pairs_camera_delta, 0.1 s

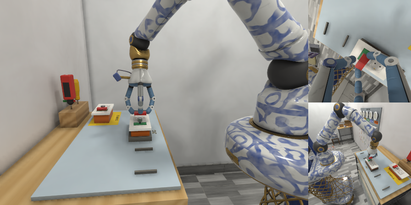R -50 29 590, 1 100 0, -11 0 99, 36, tips 0 -19 144, 28 12 146, -27 11 147. Base. Camera 302, 1 -96 -27

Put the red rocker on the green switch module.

position x=+0 y=+13 z=+0 rotation rx=-0.2 ry=+0.0 rz=-0.2 grip=-15 thumb thumb_x=+0 thumb_y=+0 thumb_z=+0 index index_x=-11 index_y=-2 index_z=-3 middle middle_x=+12 middle_y=-2 middle_z=-3 | base forward=+0 left=+0 turn_left=+0.0
